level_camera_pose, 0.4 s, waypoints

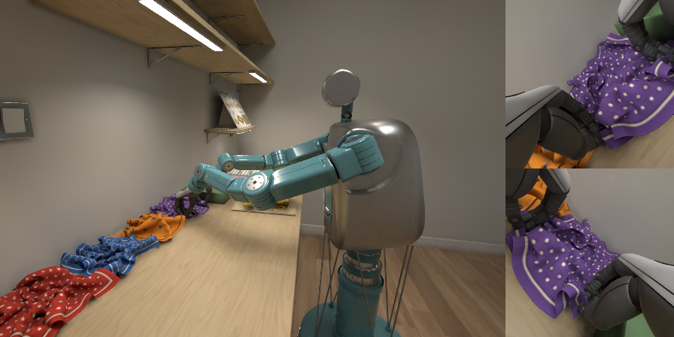R -228 420 1125, -2 100 0, -100 -2 7, 0, tips 16 42 122, 21 56 124, 4 57 124. L -273 420 975, -3 100 0, 93 3 -38, 0, tips 16 -42 122, 21 -56 124, 4 -56 124. Base. Camera 1220, 0 22 98, 100 -1 0
R443605531498600500400498507000t500500500i500500500m500500500 L432605494497600500593503462000t500500500i500500500m500500500 B500500500

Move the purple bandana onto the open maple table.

R445599531498600500400498507000t500505498i500495498m500499500 L434599494t500494498i499506498m500502499
